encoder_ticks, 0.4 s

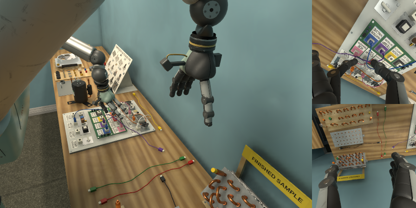R joints 141 20 -127 94 -72 46 65, 541 -146 521, 0 0 -100, 0 100 0, 126, tips 0 -75 145, 23 74 147, 0 74 147, -23 74 147. L joints 76 80 -103 114 -59 -18 67, 415 433 148, 15 2 -99, -61 79 -8, 31, tips 0 26 145, 23 -102 129, 0 -23 146, -23 -103 129. Torso joints 927. Base. Camera 262 -539 807, 34 78 -53, 92 -38 5
3650,2276,600,3115,1232,2567,2791,126,0,-75,145,23,74,147,0,74,147,-23,74,147,2915,2963,874,3343,1378,1846,2808,31,0,26,145,23,-102,129,0,-23,146,-23,-103,129,927,0,0,2048

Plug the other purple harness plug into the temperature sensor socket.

3651,2276,601,3115,1231,2567,2792,126,0,-75,145,23,74,147,0,74,147,-23,74,147,2919,2808,921,3173,1311,2035,3102,31,0,25,145,23,-102,130,0,-23,146,-23,-102,130,927,0,0,2048
